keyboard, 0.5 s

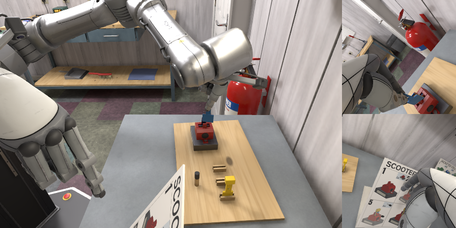R -155 228 199, 0 100 0, 88 0 -48, 74, tips 9 -10 133, 17 112 134, 7 47 80, -11 44 71. L 92 342 527, -22 97 12, -22 8 -97, 0, tips 17 -42 135, 18 -54 135, 7 -48 68, -11 -46 61. Camera 507, -2 58 82, 100 4 0

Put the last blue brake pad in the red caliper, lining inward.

R> x1 L> a1 f1 w13 q12
